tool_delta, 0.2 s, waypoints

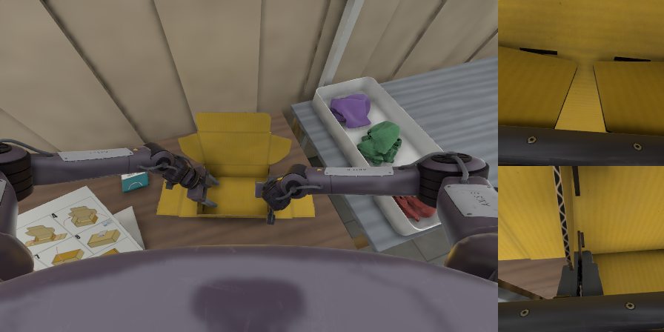R 76 705 320, 1 85 52, -100 0 1, 2. L -131 733 302, 46 89 -1, 2 1 100, 80. Base. Head 0 60. Camera 1538, 0 87 50, 100 0 0

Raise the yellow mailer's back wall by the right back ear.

R503500504500502499498 L503511513499496500501 B500500500
